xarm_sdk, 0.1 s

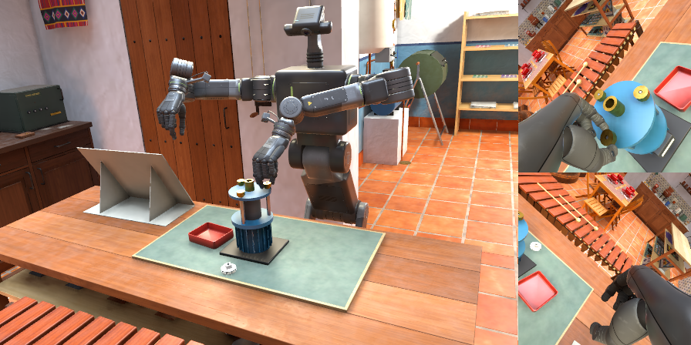R 499 -295 1190, 0 0 -100, 99 15 0, 21, tips 15 22 124, 15 71 125, 6 44 74, -10 40 66, -22 39 60. L 535 48 1071, 0 1 -100, -93 37 1, 11, tips 15 -29 124, 15 -67 126, 7 -44 74, -10 -40 66, -21 -39 60. Base. Camera 1572 613 1519, -82 -47 -33, -47 88 -7
right.set_servo_cartesian([498.6, -294.8, 1189.9, -179.8, 0.0, 98.4])
right.set_gripper_position(185)
right.move_thumb(14.6, 21.6, 124.2)
right.move_index(15.2, 71.4, 125.0)
right.move_middle(6.1, 43.5, 74.0)
right.move_ring(-10.0, 40.2, 66.0)
right.move_little(-21.6, 39.3, 59.9)
left.set_servo_cartesian([535.1, 47.8, 1070.5, 179.6, 0.4, -111.7])
left.set_gripper_position(99)
left.move_thumb(15.2, -29.1, 124.4)
left.move_index(14.8, -67.0, 125.8)
left.move_middle(6.5, -43.5, 74.2)
left.move_ring(-9.6, -40.2, 65.6)
left.move_little(-21.2, -39.5, 59.6)
base.move(0.0, 0.0, 0.0)

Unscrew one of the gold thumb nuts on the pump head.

right.set_servo_cartesian([498.5, -295.3, 1189.9, -179.8, 0.0, 98.4])
right.set_gripper_position(181)
right.move_thumb(14.8, 21.5, 124.2)
right.move_index(15.1, 71.6, 125.0)
right.move_middle(6.1, 43.5, 74.1)
right.move_ring(-10.0, 40.2, 66.1)
right.move_little(-21.1, 38.7, 59.2)
left.set_servo_cartesian([537.4, 48.0, 1071.4, 180.2, 0.2, -118.2])
left.set_gripper_position(60)
left.move_thumb(15.2, -31.1, 123.4)
left.move_index(15.8, -61.0, 124.8)
left.move_middle(6.5, -43.7, 74.6)
left.move_ring(-9.6, -40.2, 65.8)
left.move_little(-21.0, -39.5, 60.0)
base.move(-0.1, 0.2, 0.0)
